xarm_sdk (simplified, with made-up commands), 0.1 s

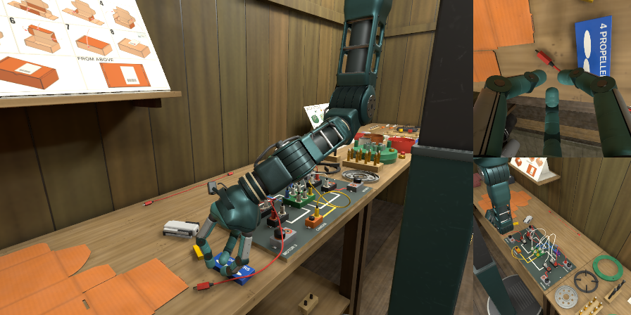R 167 409 61, 19 26 -95, -55 -77 -33, 17, tips 0 -17 152, 15 8 152, -15 8 152. Base. Camera -173 690 396, 69 -68 -27, -71 -71 -3
arm.set_servo_cartesian([166.9, 409.4, 60.6, -161.0, -0.1, -36.0])
arm.set_gripper_position(100)
arm.move_thumb(0.0, -17.2, 152.1)
arm.move_index(14.7, 8.5, 152.0)
arm.move_middle(-14.5, 8.4, 152.2)
base.move(0.0, 0.0, 0.0)

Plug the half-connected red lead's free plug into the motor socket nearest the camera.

arm.set_servo_cartesian([182.6, 426.7, 30.6, -161.0, -0.1, -40.0])
arm.set_gripper_position(103)
arm.move_thumb(0.0, -17.0, 151.9)
arm.move_index(15.2, 8.5, 152.1)
arm.move_middle(-15.2, 8.4, 152.4)
